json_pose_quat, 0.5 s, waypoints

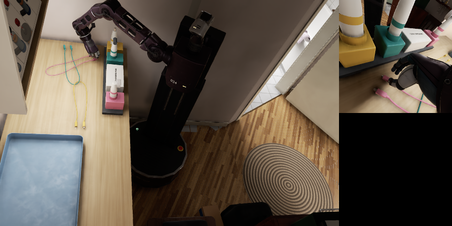R 0 -545 51, -27 1 -96, 46 88 -12, 17, tips 13 26 103, 19 56 105, 5 56 104, -9 34 54, -18 33 49. Base. Camera 1210 55 1290, -64 -3 -77, -33 91 24
{"arm": {"position": [0.000, -0.545, 0.051], "rotation": [0.132, -0.242, -0.961, 0.029], "gripper": 0.017, "thumb": [0.013, 0.026, 0.103], "index": [0.019, 0.056, 0.105], "middle": [0.005, 0.056, 0.104], "ring": [-0.009, 0.034, 0.054], "little": [-0.018, 0.033, 0.049]}, "base": [0.000, 0.000, 0.000]}

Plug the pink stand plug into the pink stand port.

{"arm": {"position": [0.000, -0.545, 0.013], "gripper": 0.024, "thumb": [0.012, 0.021, 0.104], "index": [0.020, 0.058, 0.105], "middle": [0.005, 0.058, 0.105], "ring": [-0.008, 0.034, 0.055]}}
